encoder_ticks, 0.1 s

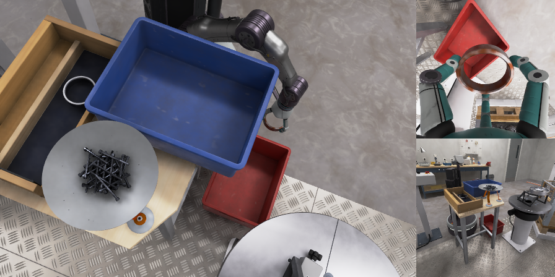R joints -31 41 94 45 -29, 405 209 500, 0 -1 -100, 50 87 -1, 80, tips 0 -48 123, 40 23 123, -40 23 123. Torso joints 209. Camera 753 -310 1647, -30 20 -93, 40 91 7
1701,2514,3112,2565,1714,80,0,-48,123,40,23,123,-40,23,123,209

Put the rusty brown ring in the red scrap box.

1701,2508,3109,2575,1713,66,0,-27,121,7,7,114,-6,8,114,185
